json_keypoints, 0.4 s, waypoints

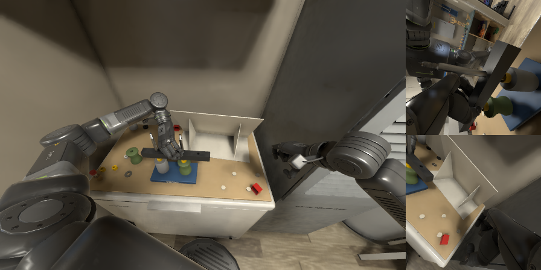R 418 -107 1073, 0 0 -100, 84 55 0, 26, tips 16 18 107, 17 75 108, 6 43 74, -10 40 66, -21 39 60. L 351 278 1025, 7 -53 -85, 96 26 -9, 24, tips 14 -26 124, 19 -65 126, 5 -65 125, -13 -61 121, -28 -62 109. Base. Head 23 44. Camera 68 34 1482, 66 29 -70, 40 -92 0
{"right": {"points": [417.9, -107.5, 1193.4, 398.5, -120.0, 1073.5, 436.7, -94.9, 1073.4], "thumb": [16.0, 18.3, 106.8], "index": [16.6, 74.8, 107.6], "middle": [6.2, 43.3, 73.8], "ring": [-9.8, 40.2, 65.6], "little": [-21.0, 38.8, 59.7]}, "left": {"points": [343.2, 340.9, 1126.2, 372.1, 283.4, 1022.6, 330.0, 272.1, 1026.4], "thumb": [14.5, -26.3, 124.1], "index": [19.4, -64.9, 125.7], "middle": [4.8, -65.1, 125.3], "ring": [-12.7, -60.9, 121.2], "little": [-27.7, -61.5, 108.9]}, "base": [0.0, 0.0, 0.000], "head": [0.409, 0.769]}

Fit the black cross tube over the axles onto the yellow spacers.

{"right": {"points": [417.2, -107.5, 1193.8, 397.7, -120.1, 1073.8, 436.3, -94.8, 1073.8], "thumb": [15.9, 18.3, 106.8], "index": [16.6, 74.9, 107.6], "middle": [6.2, 43.8, 73.6], "ring": [-9.9, 40.2, 65.3], "little": [-21.2, 39.3, 59.5]}, "left": {"points": [342.7, 341.0, 1115.8, 364.3, 281.7, 1012.8, 337.0, 274.4, 1015.2], "thumb": [19.5, -66.4, 105.9], "index": [19.6, -40.8, 115.9], "middle": [4.8, -54.2, 121.2], "ring": [-11.6, -56.7, 119.8], "little": [-27.6, -61.5, 108.9]}}
